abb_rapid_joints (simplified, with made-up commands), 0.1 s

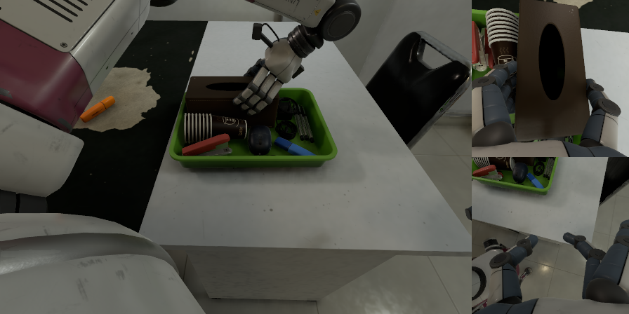R joints 156 52 81 128 -77 -51 105, 586 -58 188, 29 58 -76, 90 -44 0, 41, tips 0 -30 144, 23 103 129, 0 29 146, -23 103 129. L joints 154 29 44 74 107 107 72, 671 391 89, -40 53 -75, 75 66 7, 106, tips 0 66 145, 23 -58 147, 0 -57 147, -23 -57 146. Torso joints 19. Camera 312 57 383, 46 48 -75, 72 -69 0
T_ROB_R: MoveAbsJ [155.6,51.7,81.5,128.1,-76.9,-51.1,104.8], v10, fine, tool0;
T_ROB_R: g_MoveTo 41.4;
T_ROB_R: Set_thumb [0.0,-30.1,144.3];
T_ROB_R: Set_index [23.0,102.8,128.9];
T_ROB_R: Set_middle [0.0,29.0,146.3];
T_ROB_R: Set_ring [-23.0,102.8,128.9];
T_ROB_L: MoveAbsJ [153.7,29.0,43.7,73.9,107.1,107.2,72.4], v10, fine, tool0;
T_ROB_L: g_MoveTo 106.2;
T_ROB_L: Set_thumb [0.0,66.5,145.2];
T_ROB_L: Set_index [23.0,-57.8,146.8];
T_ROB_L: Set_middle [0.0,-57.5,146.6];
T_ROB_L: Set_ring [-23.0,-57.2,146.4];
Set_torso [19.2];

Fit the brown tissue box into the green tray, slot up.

T_ROB_R: MoveAbsJ [155.5,51.7,81.5,128.0,-76.9,-51.0,104.8], v10, fine, tool0;
T_ROB_R: g_MoveTo 42.3;
T_ROB_R: Set_thumb [0.0,-30.3,144.3];
T_ROB_R: Set_middle [0.0,29.1,146.2];
T_ROB_L: MoveAbsJ [153.3,28.9,43.7,73.9,107.0,106.9,72.4], v20, fine, tool0;
T_ROB_L: g_MoveTo 91.8;
T_ROB_L: Set_thumb [0.0,39.9,148.7];
T_ROB_L: Set_index [23.0,-41.4,147.8];
T_ROB_L: Set_middle [0.0,-38.8,147.5];
T_ROB_L: Set_ring [-23.0,-37.2,147.4];
